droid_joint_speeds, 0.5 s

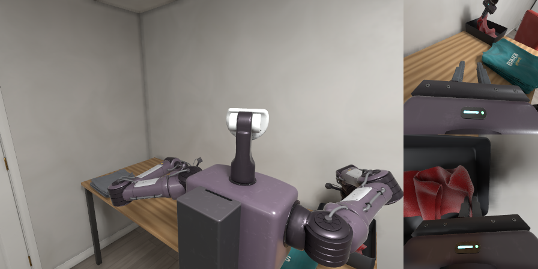R joints 102 20 -127 53 -46 11 -138, 757 -218 138, 47 1 -88, 88 2 47, 6. L joints 111 128 -107 128 -47 34 -123, 385 336 242, 61 -67 -42, -74 -67 0, 29. Torso joints 711. Base. Camera -453 -280 779, 73 64 -24, 65 -76 0

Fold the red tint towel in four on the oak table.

[0.31, 0.18, 0.05, 0.37, -0.24, 0.02, 0.01, 0.96, 0.00, 0.00, 0.00, 0.00, 0.00, 0.00, 0.00, 0.74, 0.000, 0.000, 0.000, 0.000]
